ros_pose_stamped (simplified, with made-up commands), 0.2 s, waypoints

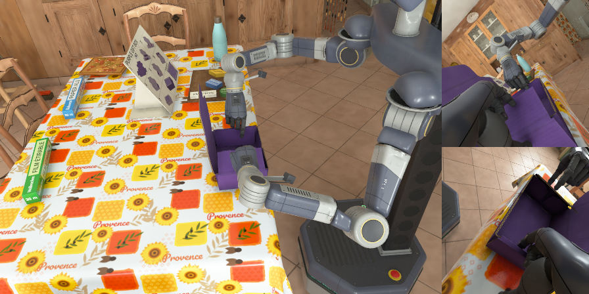R 496 -131 822, 3 -20 -98, -1 98 -20, 49, tips 15 3 125, 15 91 126, 7 43 74, -10 40 66, -21 40 59. L 489 120 853, 4 -59 -80, -6 80 -60, 42, tips 15 -7 125, 15 -86 126, 6 -44 74, -10 -40 66, -22 -39 60. Base. Camera 536 952 1593, 3 -78 -62, -100 3 -8
right_pose: {position: {x: 0.4959, y: -0.1306, z: 0.8225}, orientation: {x: -0.009, y: 0.995, z: -0.098, w: 0.016}}
right_gripper: {position: 0.0494}
right_thumb: {thumb_x: 0.0152, thumb_y: 0.0027, thumb_z: 0.1245}
right_index: {index_x: 0.0152, index_y: 0.0910, index_z: 0.1255}
right_middle: {middle_x: 0.0065, middle_y: 0.0434, middle_z: 0.0740}
right_ring: {ring_x: -0.0096, ring_y: 0.0398, ring_z: 0.0663}
right_little: {little_x: -0.0210, little_y: 0.0395, little_z: 0.0590}
left_pose: {position: {x: 0.4888, y: 0.1202, z: 0.8533}, orientation: {x: -0.034, y: 0.949, z: -0.314, w: 0.011}}
left_gripper: {position: 0.0424}
left_thumb: {thumb_x: 0.0152, thumb_y: -0.0074, thumb_z: 0.1245}
left_index: {index_x: 0.0149, index_y: -0.0859, index_z: 0.1255}
left_middle: {middle_x: 0.0060, middle_y: -0.0437, middle_z: 0.0743}
left_ring: {ring_x: -0.0099, ring_y: -0.0398, ring_z: 0.0662}
left_little: {little_x: -0.0216, little_y: -0.0388, little_z: 0.0601}
base: {forward: 0.0000, left: 0.0000, turn_left: 0.000}

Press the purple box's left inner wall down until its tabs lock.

right_pose: {position: {x: 0.4946, y: -0.1335, z: 0.8053}, orientation: {x: -0.011, y: 0.993, z: -0.121, w: 0.003}}
right_gripper: {position: 0.0508}
right_thumb: {thumb_x: 0.0153, thumb_y: 0.0028, thumb_z: 0.1246}
right_index: {index_x: 0.0153, index_y: 0.0902, index_z: 0.1256}
right_middle: {middle_x: 0.0058, middle_y: 0.0477, middle_z: 0.0813}
right_ring: {ring_x: -0.0097, ring_y: 0.0395, ring_z: 0.0668}
right_little: {little_x: -0.0209, little_y: 0.0395, little_z: 0.0591}
left_pose: {position: {x: 0.4909, y: 0.1196, z: 0.8458}, orientation: {x: -0.029, y: 0.979, z: -0.200, w: 0.004}}
left_gripper: {position: 0.0421}
left_thumb: {thumb_x: 0.0151, thumb_y: -0.0080, thumb_z: 0.1244}
left_index: {index_x: 0.0150, index_y: -0.0850, index_z: 0.1255}
left_middle: {middle_x: 0.0065, middle_y: -0.0437, middle_z: 0.0744}
left_ring: {ring_x: -0.0099, ring_y: -0.0399, ring_z: 0.0658}
left_little: {little_x: -0.0213, little_y: -0.0393, little_z: 0.0600}
base: {forward: -0.0001, left: 0.0000, turn_left: 0.000}
